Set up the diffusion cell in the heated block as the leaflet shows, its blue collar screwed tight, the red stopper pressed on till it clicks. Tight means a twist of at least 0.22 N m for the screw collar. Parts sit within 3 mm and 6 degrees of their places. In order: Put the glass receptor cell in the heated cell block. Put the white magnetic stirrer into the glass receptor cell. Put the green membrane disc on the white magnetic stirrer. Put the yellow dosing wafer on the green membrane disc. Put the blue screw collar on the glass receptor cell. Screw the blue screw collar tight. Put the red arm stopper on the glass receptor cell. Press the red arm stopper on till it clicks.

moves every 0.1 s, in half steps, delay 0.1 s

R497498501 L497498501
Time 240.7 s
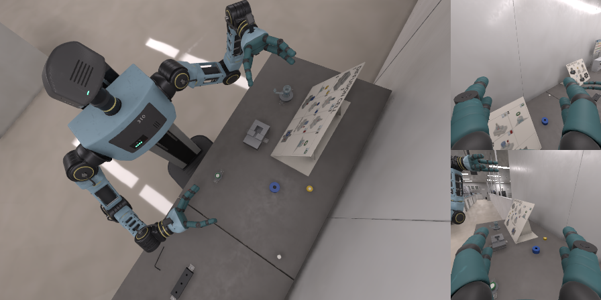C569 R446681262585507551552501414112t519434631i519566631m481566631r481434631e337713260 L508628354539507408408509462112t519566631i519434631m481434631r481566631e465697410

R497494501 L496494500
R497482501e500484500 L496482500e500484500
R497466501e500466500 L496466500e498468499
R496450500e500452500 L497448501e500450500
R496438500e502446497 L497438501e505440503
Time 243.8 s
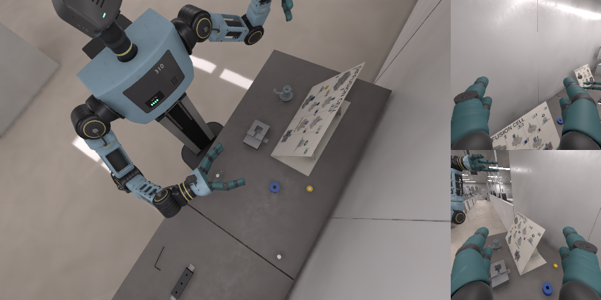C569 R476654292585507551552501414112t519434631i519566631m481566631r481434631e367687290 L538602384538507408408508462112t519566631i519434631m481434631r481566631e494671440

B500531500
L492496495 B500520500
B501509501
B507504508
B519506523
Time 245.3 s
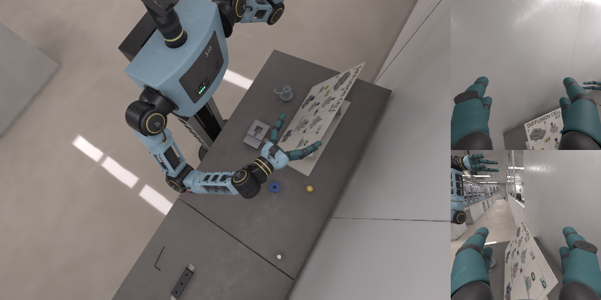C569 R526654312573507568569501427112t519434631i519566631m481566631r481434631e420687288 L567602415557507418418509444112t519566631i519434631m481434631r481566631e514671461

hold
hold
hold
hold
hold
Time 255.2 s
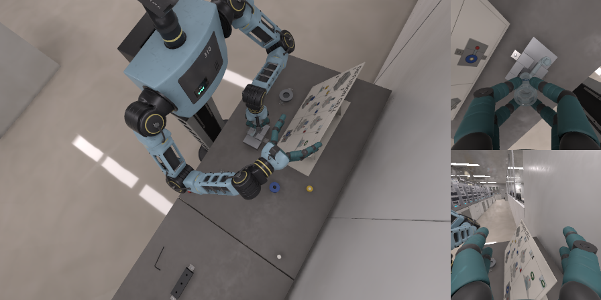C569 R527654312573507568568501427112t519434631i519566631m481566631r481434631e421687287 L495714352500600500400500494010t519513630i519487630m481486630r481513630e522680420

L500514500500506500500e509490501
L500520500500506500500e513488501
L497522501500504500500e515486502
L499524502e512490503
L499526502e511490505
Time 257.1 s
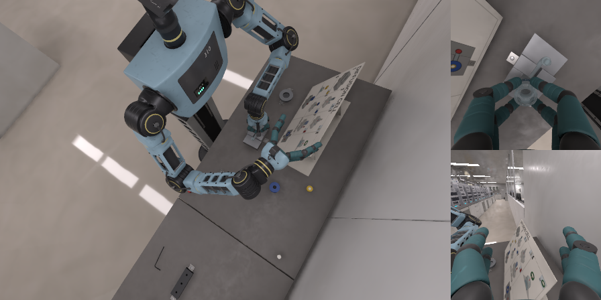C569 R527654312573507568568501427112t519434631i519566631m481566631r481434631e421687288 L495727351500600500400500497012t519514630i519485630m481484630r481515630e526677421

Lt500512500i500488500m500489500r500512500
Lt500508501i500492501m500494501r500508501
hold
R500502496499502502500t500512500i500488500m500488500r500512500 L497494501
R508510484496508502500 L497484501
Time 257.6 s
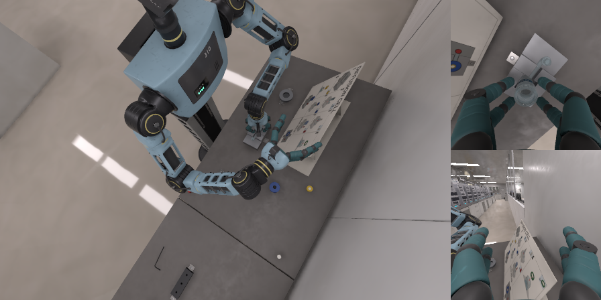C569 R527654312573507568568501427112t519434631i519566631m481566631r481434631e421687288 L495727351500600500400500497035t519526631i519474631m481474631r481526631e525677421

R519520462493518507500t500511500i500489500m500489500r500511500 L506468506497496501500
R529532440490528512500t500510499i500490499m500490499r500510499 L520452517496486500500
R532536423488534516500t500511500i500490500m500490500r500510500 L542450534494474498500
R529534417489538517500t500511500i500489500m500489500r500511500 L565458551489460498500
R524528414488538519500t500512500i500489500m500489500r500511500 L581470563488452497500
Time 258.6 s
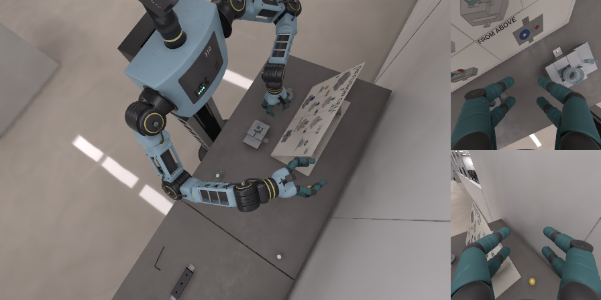C569 R536666281590532529531501405047t519471631i519533632m481533632r481467632e419682280 L518715368506599488412500452036t519526631i519474631m481475631r481526631e529664450

R489516410496540521500i500494500m500494500r500506500 L591496570490448489500
R482518413496540521500t500504499i500495499m500495499r500505499e502490489 L589498569490448489500
R478520415498540522500t500508497i500487496m500487496r500513496e504492493 L589500569491446487500
R476524416499540521500t500501500i500498500m500498500r500502500e504492493 L589500569491446487500
R472528418500540522500t500498501e503492492 L582502564494450487500
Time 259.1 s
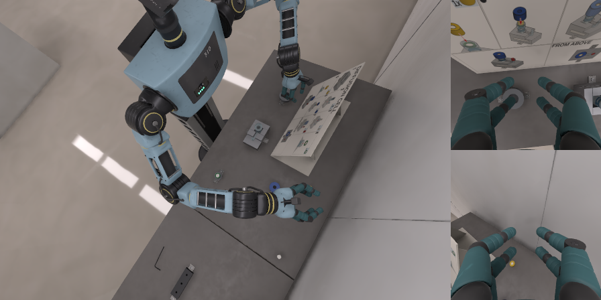C569 R534671260588548501501501400027t519479630i519522631m481522631r481478631e419679277 L539715384519597485440499420036t519526631i519474631m481475631r481526631e525648467

R467536417502540523500e503492492 L570502554495458490500
R463542420504540524500e502494494 L551504542496468491500
R462550421505540522500i500501500m500501500r500499500e502496497 L536502530498478492500
R461560423506540520500e503500499 L521502518499486494500
R459570426506540520500e503502502
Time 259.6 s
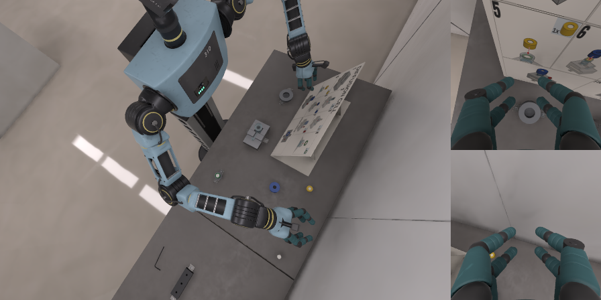C569 R527680241575562478471501404029t519477631i519523631m481523631r481477631e419678275 L555715395530595489467499406036t519526631i519474631m481475631r481526631e522640473

R458578428508540521500e507504504
R459586431509538520500
R462594438510538518500e508498498
R464602441511536516500e506490490
R465606447511536516500e507480481
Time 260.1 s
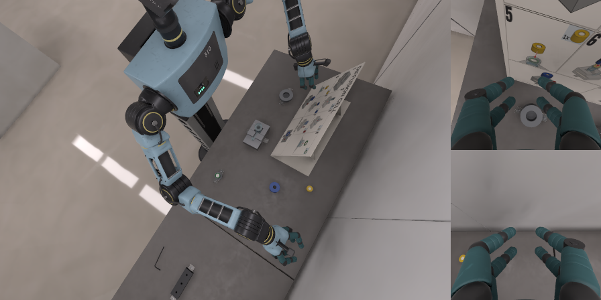C569 R518698225556574463444501417030t519477631i519523631m481523631r481477631e420678276 L556716396532594489470500405036t519526631i519474631m481475631r481526631e522639473

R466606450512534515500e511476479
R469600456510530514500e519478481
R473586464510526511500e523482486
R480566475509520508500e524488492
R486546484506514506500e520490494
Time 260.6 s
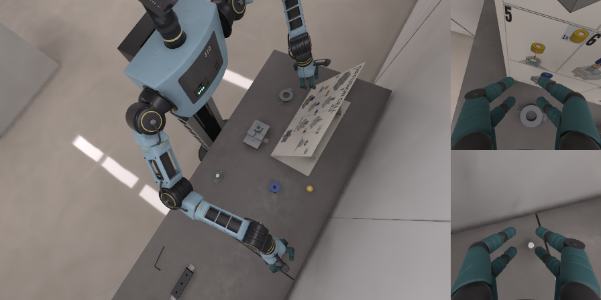C569 R511722213538583458426500433030t519477631i519523631m481523631r481477631e422674272 L556716396532594489470500405036t519526631i519474631m481475631r481526631e522639473

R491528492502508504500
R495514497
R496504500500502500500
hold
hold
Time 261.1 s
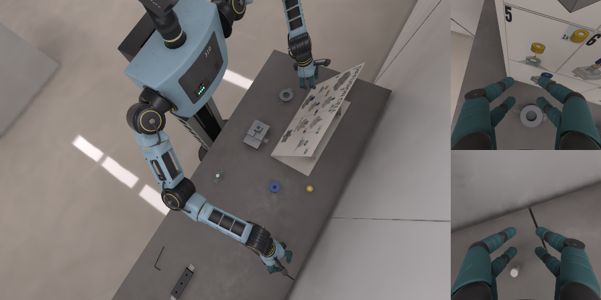C569 R510729211533585458421500438030t519477631i519523631m481523631r481477631e425673271 L556716396532594490470500405036t519526631i519474631m481475631r481526631e522639473

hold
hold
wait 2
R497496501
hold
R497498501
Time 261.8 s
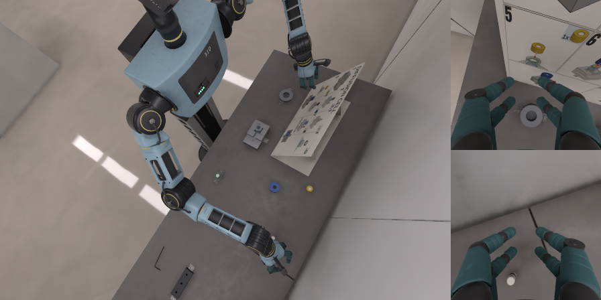C569 R509728211532585458421500438030t519477631i519523631m481523631r481477631e425673271 L556716396532594489470500405036t519526631i519474631m481475631r481526631e522639473

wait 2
R496496514
R491492530
R483490553
R478492571
R479498574
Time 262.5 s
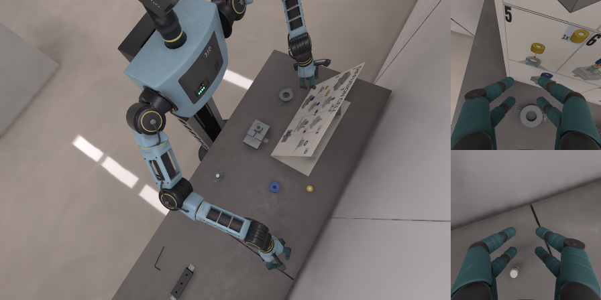C569 R508727216533585458421500439030t519477631i519523631m481523631r481477631e421674271 L556716396532594490470500405036t519526631i519474631m481475631r481526631e522639473

R481504564
R487508546
R490508531
hold
R496502507
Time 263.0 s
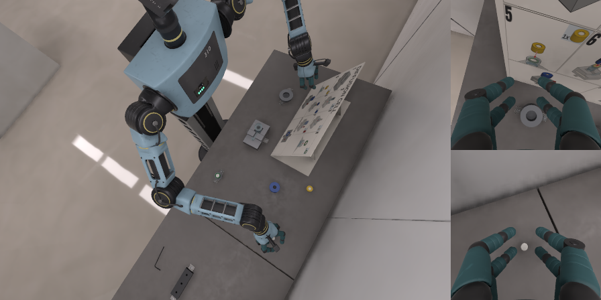C569 R505728229533585458421500438030t519477631i519523631m481523631r481477631e413676273 L556716396532594489470500405036t519526631i519474631m481475631r481526631e522639473

hold
hold
R502512497
R507526493
R508536491501500498500
R507534493
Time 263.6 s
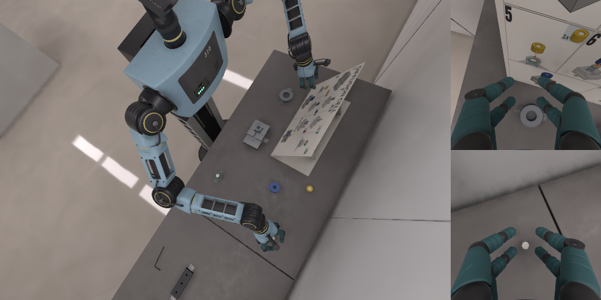C569 R505731229532585458421500438030t519477631i519523631m481523631r481477631e414677274 L556716396532594489470500405036t519526631i519474631m481475631r481526631e522639473

R503528495
R500522500500498500500
R499514502
R497508501
hold
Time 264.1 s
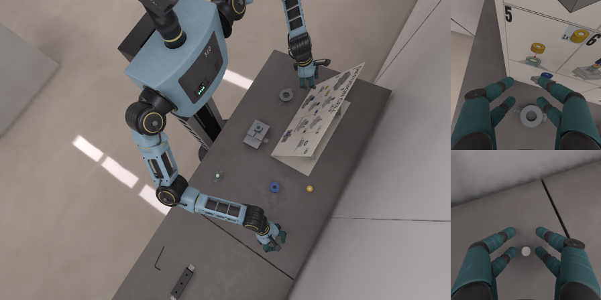C569 R506737228533585459422500438030t519477631i519523631m481523631r481477631e417678275 L556716396532594489470500405036t519526631i519474631m481475631r481526631e522639473

hold
R497500501
Rt500511500i500489500m500489500r500511500
Rt500504499i500495499m500495499r500505499
Rt500504500i500496500m500496500r500504500
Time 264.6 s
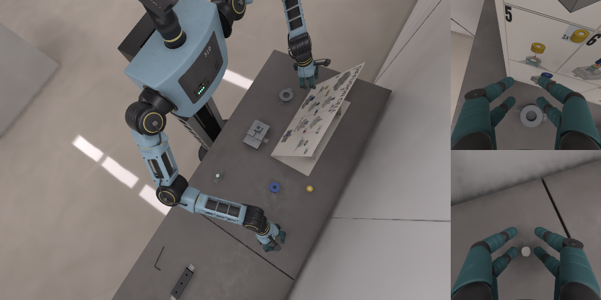C569 R506738228533585459422500438020t519482631i519519631m481519631r481481631e417678275 L556716396532594489470500405036t519526631i519474631m481475631r481526631e522639473

Rt500503500i500497500m500497500r500503500
Rt500505499i500494498m500494498r500506498
Rt500504500i500496500m500496500r500504500
Rt500502499i500497499m500497499r500503499
Rt500504499i500494498m500492498r500508498
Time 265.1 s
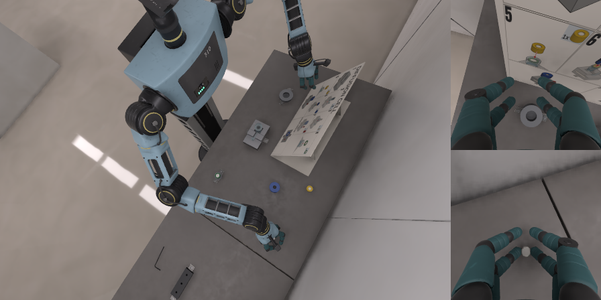C569 R506738228533585459422500438010t519487631i519513630m481515631r481485631e417678275 L556716396532594489470500405036t519526631i519474631m481475631r481526631e522639473

Rt500507497i500489496m500487495r500513495
Rm500488495r500512495
Rt500503498i500494497
Rt500499500i500501500m500493497r500507497
Rt500496502i500505502m500497499r500503499
Ri500505502
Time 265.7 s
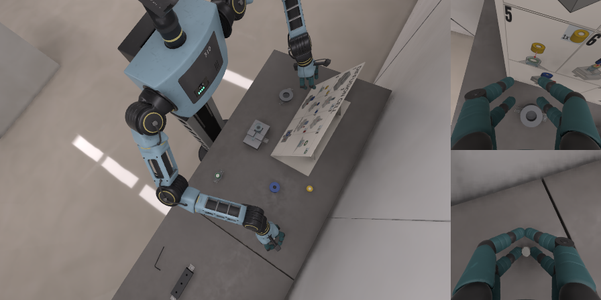C569 R506738228533585459422500438000t519491628i519506628m481514631r481486631e417678275 L556716396532594489470500405036t519526631i519474631m481475631r481526631e522639473

Rt500501500i500499500m500492497r500508497
Rt500504498i500494497m500488495r500512495
hold
hold
R499492502
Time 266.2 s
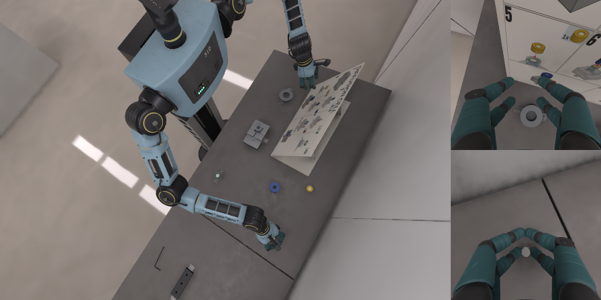C569 R506738228533585459422500438000t519492628i519505627m481513630r481486630e417678275 L556716396532594490470500405036t519526631i519474631m481475631r481526631e522639473

R498480506500498500500t500496501i500506502m500497499r500503499
R497452524500488500500
R493426548500476500500t500498501i500503501m500495498r500505498
R489416573500468500500t500503499i500496498m500490496r500510496e450482485
R487422591500464500500t500505498i500493497m500488495r500512495
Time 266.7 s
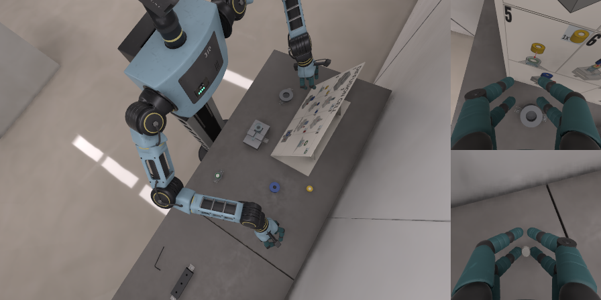C569 R506728233537585462427500431004t519489629i519510629m481514630r481486631e413676273 L556716396532594490470500405036t519526631i519474631m481475631r481526631e522639473

R488434604500462500500i500494498
R489444610502462501500
R489454614502462501500t500499501i500501501m500493498r500508498
R489460618502462501500t500496502i500505502m500497499r500503499
R487466620502462501500i500505502
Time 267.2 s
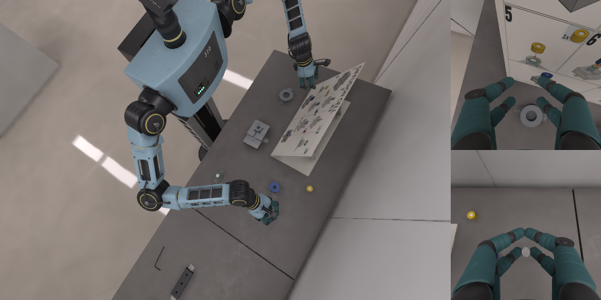C569 R504715257546585473450500413000t519491629i519506628m481514630r481486631e403672271 L556716396532594489470500405036t519526631i519474631m481475631r481526631e522639473

R488470623503462499500t500501500i500499500m500492497r500508497
R488476623503460499500t500505498i500494497m500488495r500512495e494506506
R488480623502460501500e499510509
R488482623502462501500i500496498e507514512
R488484623500462500500t500499500i500501500m500493497r500508497e513516513
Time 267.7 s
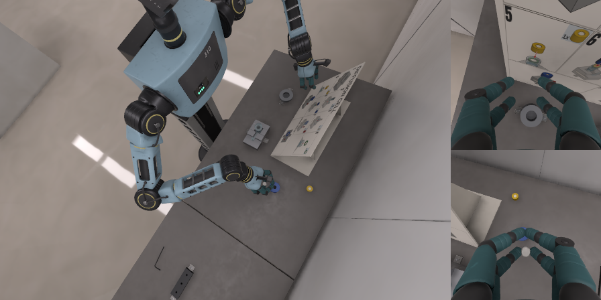C569 R502709285552585488478500403000t519492629i519505627m481513630r481486630e400672271 L556716396532594490470500405036t519526631i519474631m481475631r481526631e522640473

R490486624501462498500t500496501i500505502m500497499r500503499e519522515
R488488623503462499500e524526518
R488490623502462501500t500501500i500500501m500492497r500508497
R488492623502462501500t500504499i500494498m500488496r500512496
R487494625500462500500r500512495
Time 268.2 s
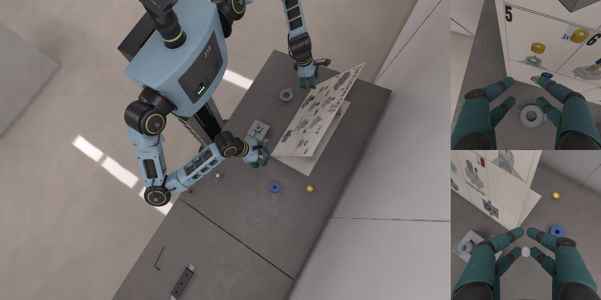C569 R500706313553585503506500400002t519490629i519508629m481514630r481486630e404677275 L556716396532594490470500405036t519526631i519474631m481475631r481526631e522640473

R488496623501462498500
R488498623503462499500
R489500621502462501500t500496501i500505502m500497499r500503499
R490500605502466501500e544528542
R492502587502472501500t500498501i500503501m500495498r500505498
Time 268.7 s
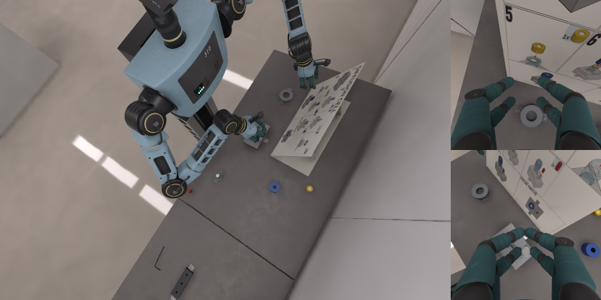C569 R498705341550585518535500406001t519490629i519507628m481514631r481486630e414684282 L556716397532594490470500405036t519526631i519474631m481475631r481526631e522640473

R493502562503480499500t500503499i500496498m500490496r500511496
R493502541501486498500t500505498i500493497m500488495r500512495
R494500520
Ri500497498
Rt500499500i500501500m500493497r500507497
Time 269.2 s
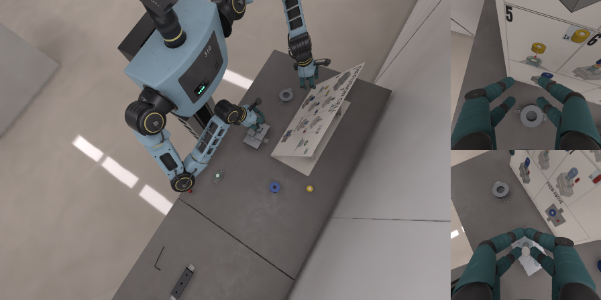C569 R497706352547585525546500411000t519492628i519505628m481513630r481487630e420687288 L556716397532594489470500405036t519526631i519474631m481475631r481526631e522640473

R497498501t500496502i500506502m500497499r500503499
hold
R497502501t500501500i500499500m500492497r500508497
R502518501t500505498i500494497m500488495r500512495
R506536502499500502500i500493497
R506546502
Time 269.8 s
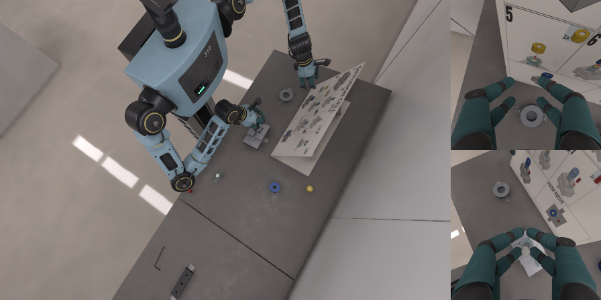C569 R497707353547584525547500412000t519491629i519507628m481513630r481486630e420688288 L556716397532594489470500405036t519526631i519474631m481475631r481526631e522640473

R503546502t500499501i500501501m500493498r500507498
R499538502t500496501i500505502m500497499r500503499
R497528501t500496501i500505502
R496518500t500500499i500499500m500492498r500508498
R497512498t500505498i500494497m500488495r500512495
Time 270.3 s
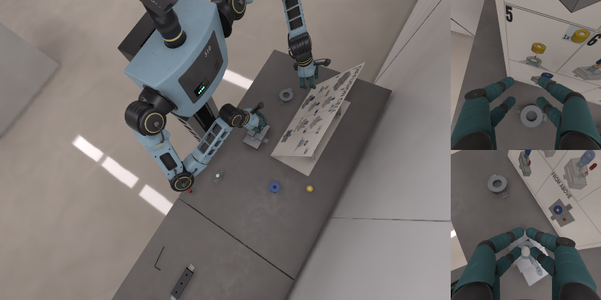C569 R498716353547585525547500412003t519489630i519509629m481514630r481486630e418688289 L556716397532594489470500405036t519526631i519474631m481475631r481526631e522640473

R498508499
R498506499t500503499i500496498
Rt500498500i500501500m500493497r500507497
Rt500493502i500508503m500501500r500500499
Rt500489503i500513504m500506501r500495501
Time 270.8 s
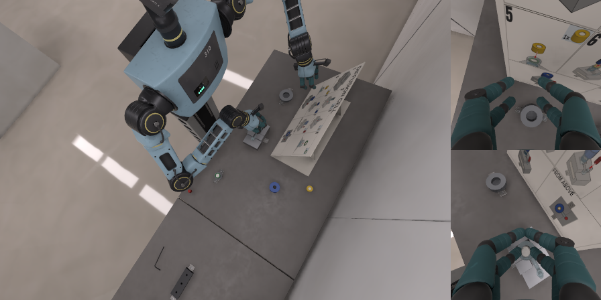C569 R498718353547585525547500412000t519492628i519506627m481513630r481486630e418688289 L556716397532594489470500405036t519526631i519474631m481475631r481526631e522640473

Ri500512504m500506501r500494501
Ri500508502m500506501r500494501
Rm500503500r500497500
Rt500499500i500502500m500501500r500499500
R497496501
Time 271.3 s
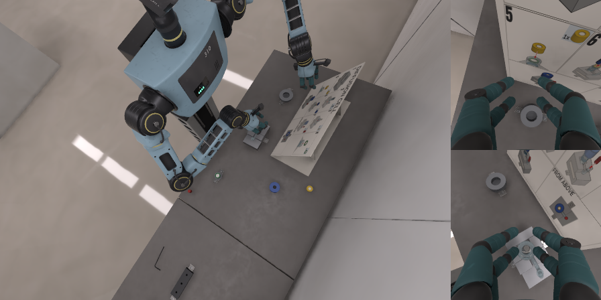C569 R498718353547585525547500412021t519481631i519519631m481520631r481480631e417688289 L556716397532594489470500405036t519526631i519474631m481475631r481526631e522640473

R497488501
R497478501
R497466498
R498460499e511502505
R498462499
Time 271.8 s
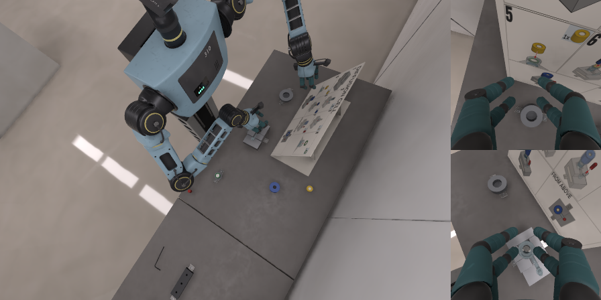C569 R498715353547585525547500411023t519480631i519520631m481520631r481480631e419688289 L556716397532594489470500405036t519526631i519474631m481475631r481526631e522640473

R497472501
R497482501
hold
hold
hold
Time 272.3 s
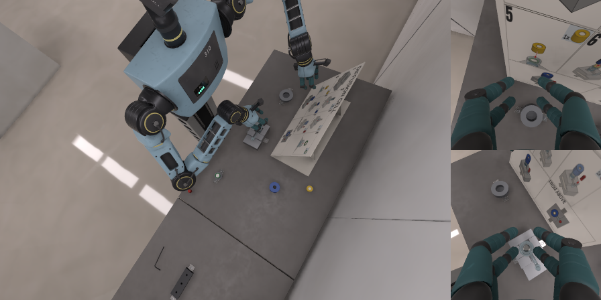C569 R498709353547585525547500412023t519480631i519520631m481520631r481480631e421688289 L556716397532594489470500405036t519526631i519474631m481475631r481526631e522640473

hold
hold
R497500498
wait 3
R491504485t500494500i500506500m500505500r500495500
R483510463500496500500t500491500i500509500m500508500r500492500
R469518433499490502500
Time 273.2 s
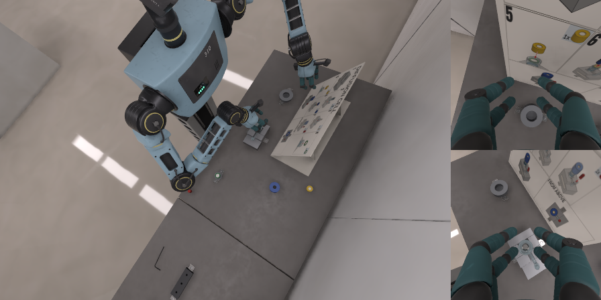C569 R497710352547585525547500412028t519477631i519522631m481522631r481478631e420688289 L556716397532594489470500405036t519526631i519474631m481475631r481526631e522640473

R454526409498486503500
R442530397497486505500
R435532397497484505500r500499500
R430532401497484505500
R425532405497484505500
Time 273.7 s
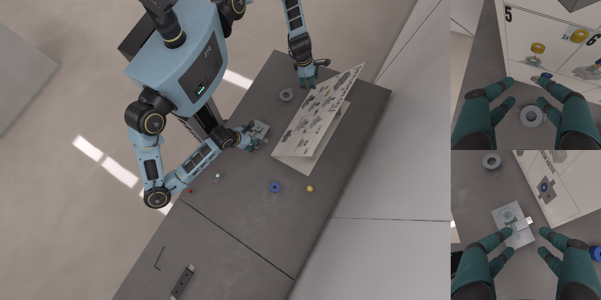C569 R486716331541587528556500417041t519471631i519528631m481528631r481472631e403675273 L556716396532594489469500405036t519526631i519474631m481475631r481526631e522639473

R420534409497484505500
R416534413497484505500
R410534419498484503500
R405532425498484503500
R401532432495484504500
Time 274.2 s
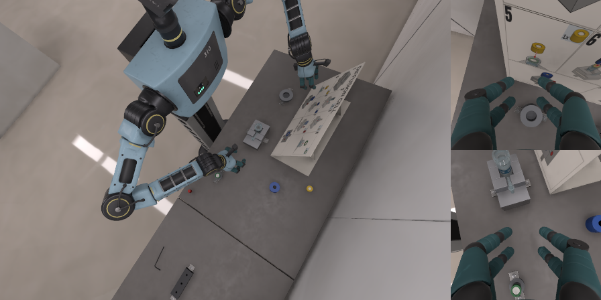C569 R468724311535588531566500425041t519471631i519529631m481528631r481472631e386649263 L556716396532594489470500405036t519526631i519474631m481475631r481526631e522639473

R400532441495484504500
R408528455495486504500
R419522470498488503500
R440514483498492503500
R456510491
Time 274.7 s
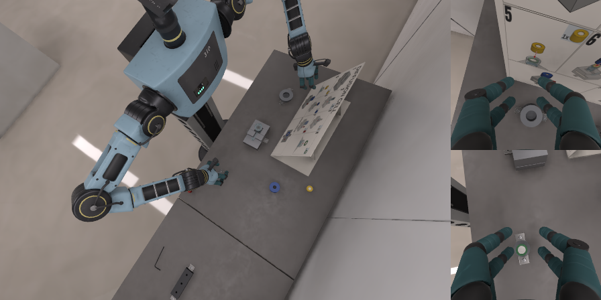C569 R447730300530590532574500433041t519471631i519529631m481528631r481472631e380628263 L556716396532594489470500405036t519526631i519474631m481475631r481526631e522640473

R476504497499498502500
hold
hold
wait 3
R500500504
hold
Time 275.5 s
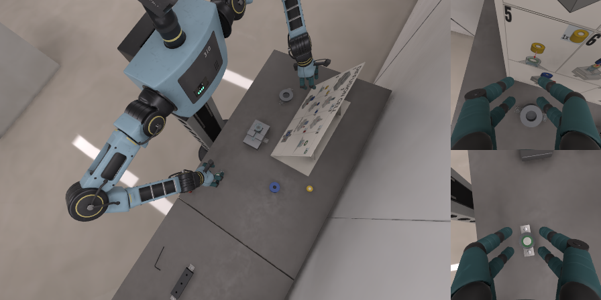C569 R443731299528590532575500434041t519471631i519529631m481528631r481472631e379625263 L556716396532594490470500405036t519526631i519474631m481475631r481526631e522640473

hold
hold
R506512506500498500500
R511524509
R512532510
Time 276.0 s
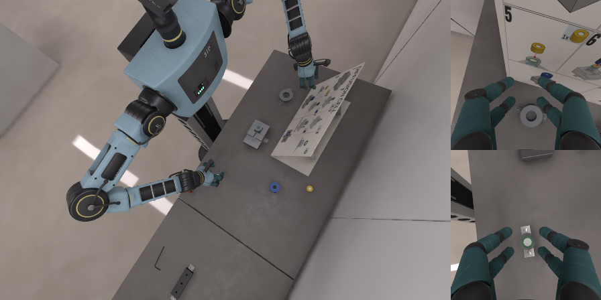C569 R444731300528590532575500434041t519471631i519529631m481528631r481472631e380626263 L556716396532594490470500405036t519526631i519474631m481475631r481526631e522640473

R509532508500498500500
R506526506
R501520503
R499514502
R499510502
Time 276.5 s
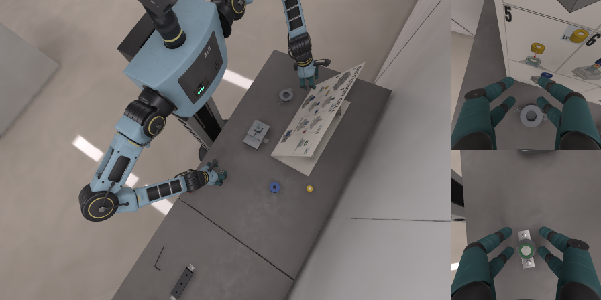C569 R446738301528590533576500435041t519471631i519529631m481528631r481472631e380635263 L556716396532594490470500405036t519526631i519474631m481475631r481526631e522640473

hold
hold
hold
Rt500506500i500493500m500494500r500506500
Rt500502500i500497500m500497500r500502500
Rt500505499i500492498m500492498r500508498
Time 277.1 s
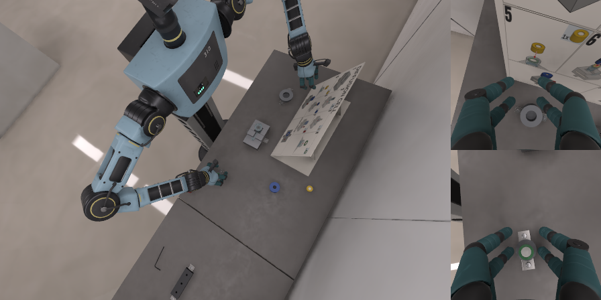C569 R446739301528590533576500435039t519473631i519527631m481527631r481473631e380636263 L556716396532594490470500405036t519526631i519474631m481475631r481526631e522640473

Rt500505500i500494500m500494500r500505500
Ri500495500
Rt500504501i500496501m500496501r500503501
Rt500501500i500499500m500499500r500501500
Rt500503499i500494498m500494498r500506498
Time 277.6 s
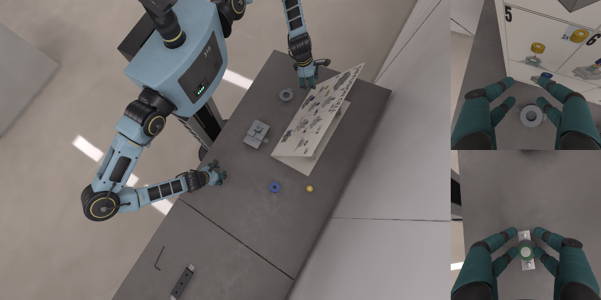C569 R446739301528590533576500435023t519480631i519519631m481520631r481479631e380636263 L556716396532594490470500405036t519526631i519474631m481475631r481526631e522640473

Rt500506497i500490496m500489496r500511496
Rt500507497i500488496m500487495r500513496
Ri500492497r500512496
hold
hold
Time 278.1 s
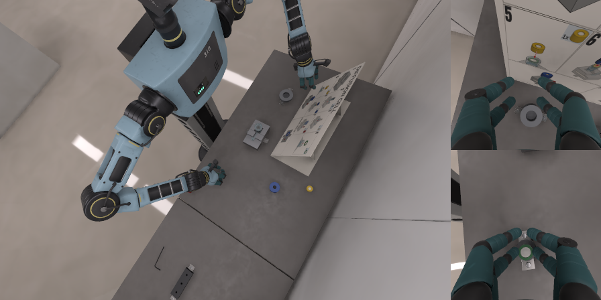C569 R446739301528590533576500435005t519487628i519508627m481518631r481481630e380636263 L556716396532594490470500405036t519526631i519474631m481475631r481526631e522640473

R497492501
R503480499
R525452497498506499500
R551428495498510499500
R574416502500512500500
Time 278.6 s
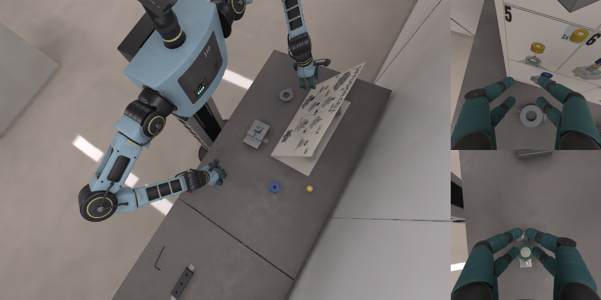C569 R449734301528591532575500433003t519487628i519507627m481518631r481481630e380634263 L556716396532594490470500405036t519526631i519474631m481475631r481526631e522640473

R587418513500514500500
R595426530500514500500
R597436541500514500500
R599448553500514500500
R597458564500514500500
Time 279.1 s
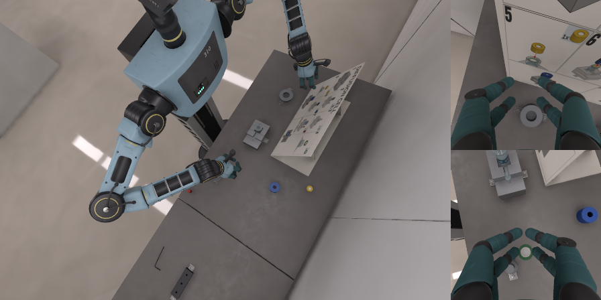C569 R469717306531591528567500426003t519487628i519507627m481518630r481481630e384641262 L556716396532594490470500405036t519526631i519474631m481475631r481526631e522640473

R594466576499514497500
R587474586499514497500
R578480597499514497500
R565486606500514500500
R548492614500514500500
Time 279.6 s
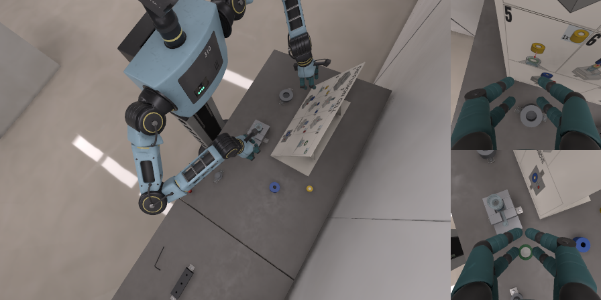C569 R490711324534591525559500419003t519488628i519507627m481518630r481481630e405669268 L556716396532594490470500405036t519526631i519474631m481475631r481526631e522640473

R532496618501514498500
R513500606499512497500
R499502587499510497500
R489502562
R488500542501504498500
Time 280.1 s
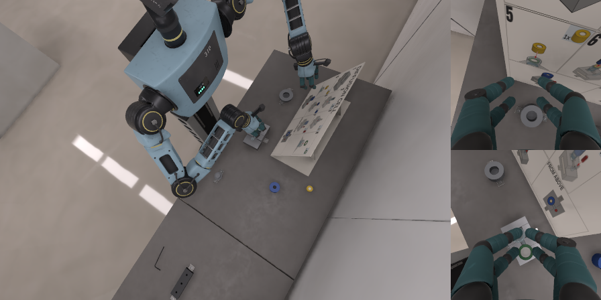C569 R495711347536591521551500414003t519488628i519507627m481518630r481481630e424683282 L556716397532594489470500405036t519526631i519474631m481475631r481526631e522639473

R490500522
hold
hold
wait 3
R495500497
hold
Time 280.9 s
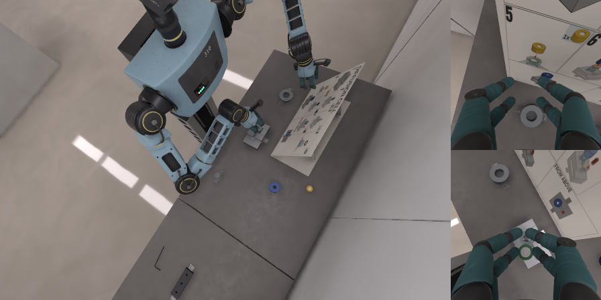C569 R494711351537591521550500413003t519488628i519507627m481518630r481481630e425685286 L556716397532594489470500405036t519526631i519474631m481475631r481526631e522640473

hold
hold
R510512506
R521526511500502500500e511510519
R526534512e510510521
R518534509e505508515
